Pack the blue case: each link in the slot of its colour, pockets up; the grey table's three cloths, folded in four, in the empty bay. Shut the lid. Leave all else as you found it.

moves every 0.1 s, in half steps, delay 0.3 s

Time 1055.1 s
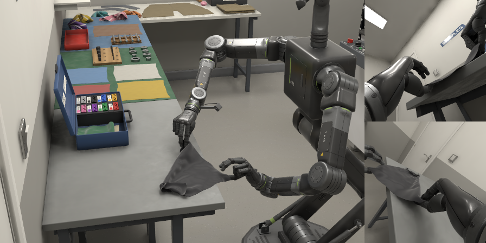C526 R498726668481586453468450420000t514539625i523547625m506549626r490543556l478542551e535665778 L534735630405500468500600500023t515476625i523436626m506439626r490460566l479461560e617718591

L502504502t499494500i500506500m500506500e494500504
L502504502t500494500i500507500m500506500e494500504
L500504500t500494499i500507499m500506499
L502506500t500494499i500507498
Lt500494500e508506504
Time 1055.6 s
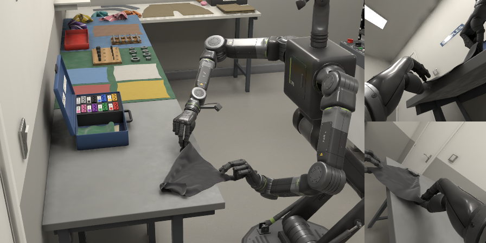C526 R498726668481586453468450420000t514539625i523547625m506549626r490543556l478542551e535665778 L534737630405500468500600500006t515467625i524445626m506448626r490460566l479461560e616719592

Li500503499
Lt500494499
Lt500493498m500505498
Lt501486495i498506498m499508496r500500498l500500498
Lt502479492i497509497m499511494r500500497l501500497
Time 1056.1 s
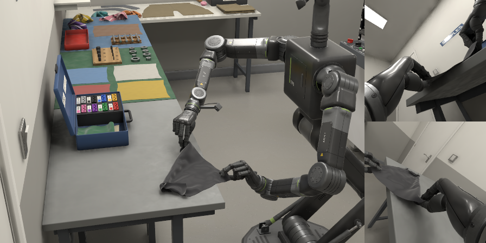C526 R498726668481586453468450420000t514539625i523547625m506549626r490543556l478542551e535665778 L534738630405500468500600500000t515463625i524451625m506451626r490460566l479461560e617719592

Lt502478491m498512493
Lt502478491i496509496r500500497l501499497
Lm497511494r500500497
Ll500500498
Lr500500497l500500498
Ll500500498
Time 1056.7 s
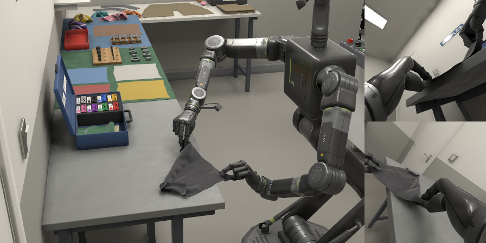C526 R498726668481586453468450420000t514539625i523547625m506549626r490543556l478542551e535665778 L534738630405500468500600500000t516463625i524453625m508451626r490460562l479461556e617719592

Lr500499497l500499498
Ll500499498
hold
Lr500499499
Ll500499499
Lr499499499
Lr499499499
hold
Lr500499499
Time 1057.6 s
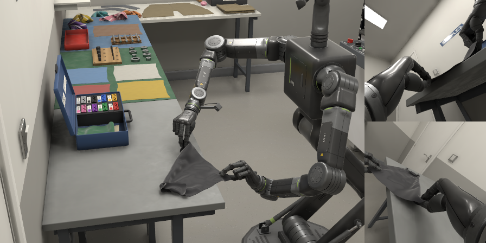C526 R498726668481586453468450420000t514539625i523547625m506549626r490543556l478542551e535665778 L534738630405500468500600500000t516463625i523452625m508451626r490458556l478458551e617719592

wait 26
R502494500 L500494500500500498500
R502492500 L500490500502500494500
R500490500 L500484500502500490500
R500490500 L500480500505502486500
R500486500502498500500 L498476500505502484500
R500484502 L498476500505502482500
R500482502 L498476500505504484500
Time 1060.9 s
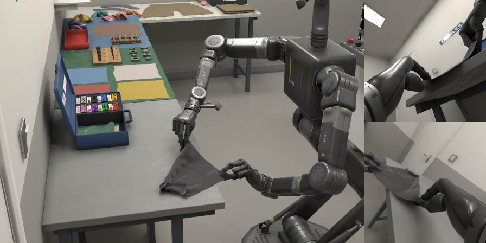C526 R498725668481586453468450420000t514539625i523547625m506549626r490543556l478542551e535664778 L534737630406504468504600501000t516463625i523452625m508451626r490457556l478458551e618718591

R500480500 L500476500505504484500
R498478500 L500476500505502484500t501478492
R496480500502498498500 L500476500505502484500
R494480500 L498476500505502484500
R494478500 L498474500505504484500
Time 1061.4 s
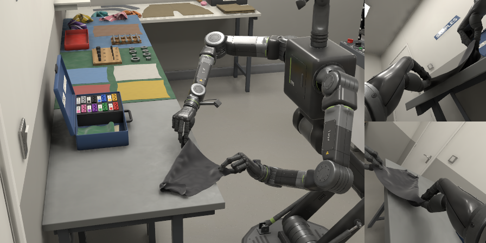C526 R498722668482587454469450419000t514539625i523547625m506549626r490543556l478542551e535660778 L533732630406519470518598506000t516463625i523452625m508451626r490457556l478458551e620713585

R496478500 L496474500505504484500
R496480500502498500500 L496472500503502484500
R494480498 L494472502503502484500
R492480498 L494472502505504482500
R492480500502500500500 L494472500505504482500
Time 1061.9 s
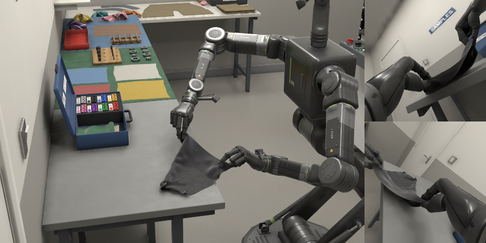C526 R496717668483587455469452418000t514539625i523547625m506549626r490543556l478542551e534655777 L532727629410534474533594510000t516462625i523452625m508451627r490457556l478458551e622708580

R492480500502498498500 L496470500503504484500
R492480500 L494470500503502484500
R492480500 L494472502505502484500
R492480500502498500500 L494472502505504484500e489474485
R492482500 L494470502503504484500e489472485
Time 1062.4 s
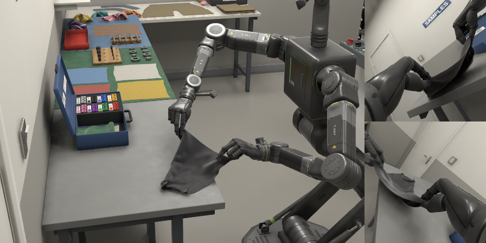C526 R494713667484588456470453417000t514539625i523547625m506549626r490543556l478542551e534650775 L531721629415548478546588512000t516462625i523451625m508451627r490457556l478458551e622702576

R492480498 L494470500503502482500
R492480498502500500500 L494470502503502482500
R492482500 L494472502503504484500
R494484500502498500500 L494470502505504484500
R496488500 L494472500505502484500
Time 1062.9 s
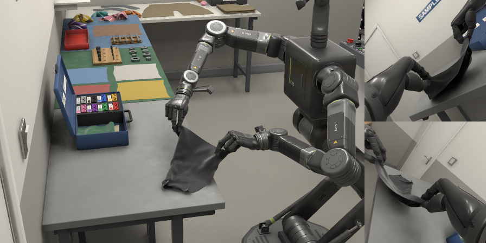C526 R492708666485589457471454416000t514539625i523547625m506549626r490543556l478542551e534646773 L529714629423561482559580514000t516462625i523451625m508451627r490457556l478458551e620696573

R496486500 L496474502503502486500
R496488502 L496478502503502488500
R498488502500500500500 L498482502502502490500
hold
R502496500
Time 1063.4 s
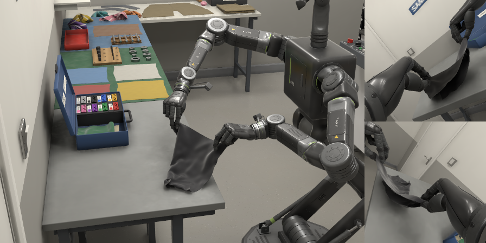C526 R490705666485590458471456415000t514539625i523547625m506549626r490543556l478542551e534643771 L527708629432571486570570515000t516462625i523451625m508451627r490457556l478458551e617690571

hold
hold
hold
hold
hold
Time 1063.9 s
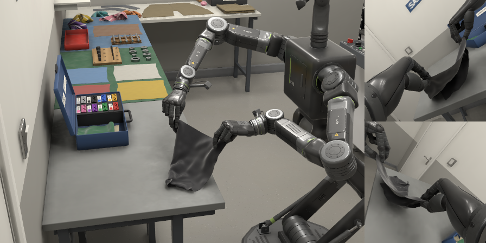C526 R489704666485590458471456415000t514539625i523547625m506549626r490543556l478542551e535642771 L527707629435575487573567515000t516462625i523451625m508451627r490457556l478458551e616688570

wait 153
L500496502
R500494502 L500496500500504500500
R500492504 L498494500500508502500
R500490504 L494490498500514502500e507452480
R500490502 L490488498500520502500e505428476
R500490502500502500500 L488486493500522502500e517432477
R500490502 L488486493500526504500
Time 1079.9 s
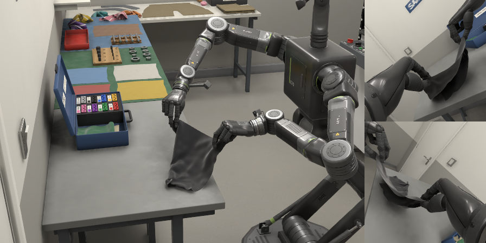C526 R489703666485590458471456415000t514539625i523547625m506549626r490543556l478542551e535642771 L527706629434574489573567513000t516462625i523451625m508451627r490457556l478458551e617687569

R500488504 L488486493500526504500
R500486504500502500500 L488486493502528504500
R498484506 L488484495502528504500
R498482504500502500500 L486484495500526504500
R496480506 L486484495500526504500
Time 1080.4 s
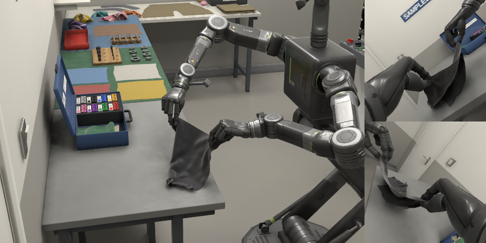C526 R489701666485590458470456415000t514539625i523547625m506549626r490543556l478542551e535640771 L523704628431573502573569498000t516462625i523451625m508451627r490457556l478458551e622674565

R496480504500502500500 L486484495500526502500
R496482506 L486484493500528502500
R496480504502502500500 L482480493500528502500e500484498
R496480506 L480478493498526500500e490480500
R494476504500502500500 L478476495498526496500e484478499
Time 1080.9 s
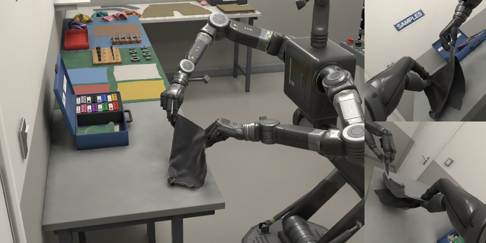C526 R487698667485590459469456416000t514539625i523547625m506549626r490543556l478542551e536637771 L519700627432571518568571482000t516462625i523451625m508451627r490457556l478458551e628670563

R494476506500504500500 L478476497498526496500
R494478506 L478474497498526496500
R494478506 L478474495496526496500e474492503
R494478504500502500500 L478474495496524496500e472502505
R496476504 L480474497494520492500e468500507
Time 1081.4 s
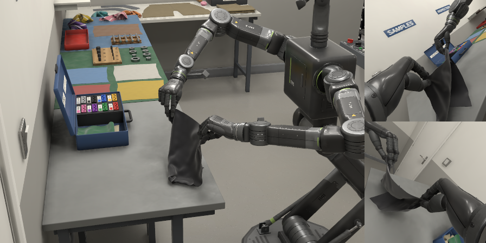C526 R486693667484590460467457416000t514539625i523547625m506549626r490543556l478542551e537632769 L514696625439572533563570466000t516462625i523451625m508451627r490457556l478458551e625665563

R496474504502502500500 L484470499492516490500
R496478504 L488468501489508485500
R496478504e502492496 L492468506485502481500
R496478504500500498500e502496500 L494466506483500481500
R494476504 L494466508481498481500
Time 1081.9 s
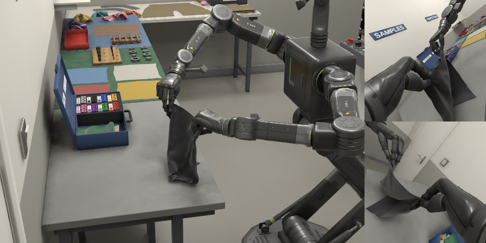C526 R484688668483590461465457416000t514539625i523547625m506549626r490543556l478542551e538628769 L509690624451577541559564451000t516462625i523451625m508451627r490457556l478458551e618663564

R496476502 L494468506481498479500
R496476502 L494466506483498479500
R496478504502500500500 L494468506483496481500
R494478506 L496470508483494481500
R494478506500498500500 L497472512487490485500
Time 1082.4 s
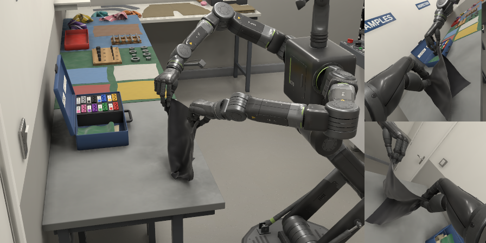C526 R482682668484591461465458416000t514539625i523547625m506549626r490543556l478542551e539625768 L507683624465589530568546443000t516462625i523451625m508451627r490457556l478458551e611650566

R492478506500498500500 L501476514490486490500
R494480508500496500500 L507480518494480494500
R494480508 L509482518498476498500
R492480508500498500500 L509484518500474500500e506466508
R490480508502496500500 L509486520500474500500e506462510
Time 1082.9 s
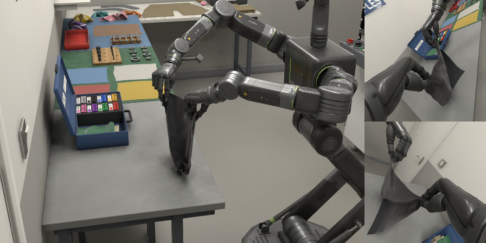C526 R480677668485591462465459415000t514539625i523547625m506549626r490543556l478542551e540623767 L506676625477596517578528444000t516461625i523451625m508451627r490457556l478458551e605640570

R490480508 L511486521500474500500
R490482510500496500500 L511486521500474498500
R490482510500494500500 L509486520498472498500
R487486511500494500500 L509486520498472500500
R489488512500494500500 L509486520500474500500
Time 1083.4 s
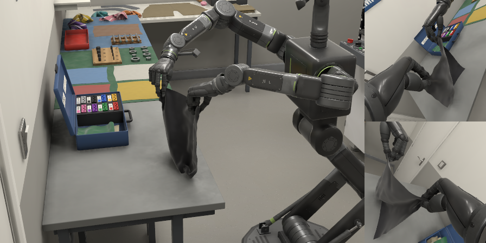C526 R477673670486592463468460414000t514539625i523547625m506549626r490543556l478542551e540623766 L508673629475596511589527462000t516461625i523451625m508451627r490457556l478458551e607631572

R489488512500494500500 L509486518500474500500
R489488512502494500500 L509484518500472500500
R489488512502494500500 L509486520500472500500e485468523
R489490512500494500500 L509486520500474500500
R489492512500494500500 L511486521500474498500
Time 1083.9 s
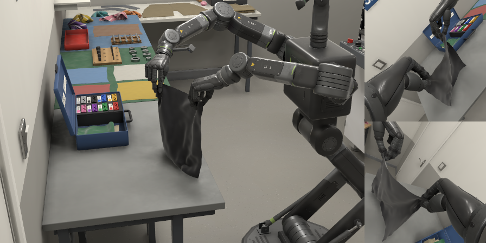C526 R474670672488592462472460412000t514539625i523547625m506549626r490543556l478542551e539625766 L510670633474596504595526484000t517461625i523451625m508451627r490457556l478458551e605625575

R491494514500492500500 L511488525500474498500
R491494514500492500500 L511490531498472500500
R491496514500492500500 L512492539498472500500
R491498512502492500500 L514492549500474500500
R491498514502492500500 L516494555500474500500e463460562
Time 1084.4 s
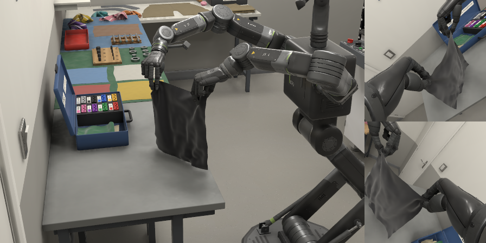C526 R471668674490592462477461411000t514539625i523547625m506549626r490543556l478542551e538628764 L512667638474597499596526507000t517461625i523451625m508451627r490457556l478458551e601618581

R491500512500494500500 L516498555500474500500e463460570
R494500510500494500500 L515498557500474500500
R496498510500494500500 L515496557500472500500
R496498508500494500500 L515496559500472500500
R496500508500494500500 L515496557500474498500
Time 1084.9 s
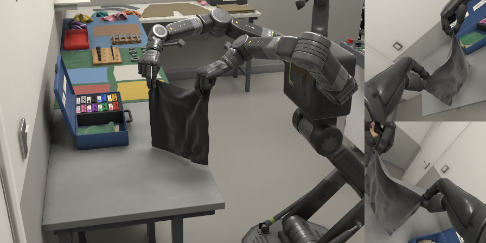C526 R468668677493592463483462409000t514539625i523547625m506549626r490543556l478542551e536631762 L515666650475597492592526529000t517461625i523451625m508451627r490457556l478458551e592608595

R496500506 L513498561500476498500
R498500506502496500500 L511500561500478500500e472486583
R500500504502496500500 L507502566500482500500e474490587
R500502504500496500500 L505500570500484500500
R500500504500496500500 L503502572500486500500
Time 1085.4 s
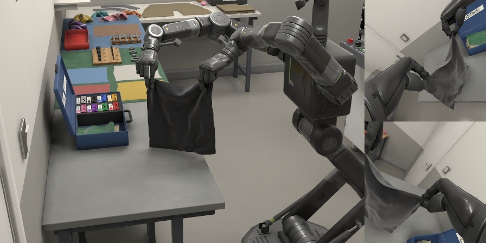C526 R466669679495592462488462408000t514539625i523547625m506549626r490543556l478542551e535634759 L518666664478597487583525550000t517461625i523451625m508451627r490457556l478458551e582603614

R500500502 L503504572500486500500
R500500500500498502500 L503504564500488500500e473520569
R500500500500498502500 L504504554500490500500e472528553
R500500500500498500500 L502502538500492502500e474528535
R502500500 L501500522500494500500e481522521
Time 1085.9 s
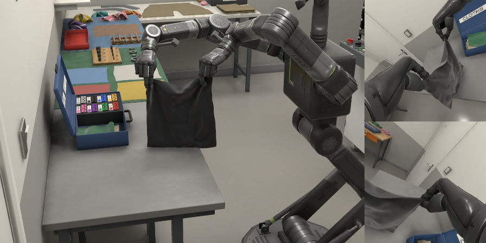C526 R466669681497593463491463408000t514539625i523547625m506549626r490543556l478542551e534636757 L518667682480597484575525562000t517461625i523451625m508451627r490457556l478458551e576602636

R504500498500498500500 L502498508e490512510
hold
hold
hold
R502496500
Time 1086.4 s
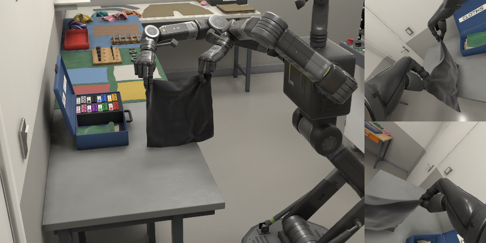C526 R465670681497593462492462408000t514539625i523547625m506549626r490543556l478542551e534637756 L518668691482597482570525566000t517461625i523451625m508451627r490457556l478458551e570607644

hold
hold
hold
L504496496
hold
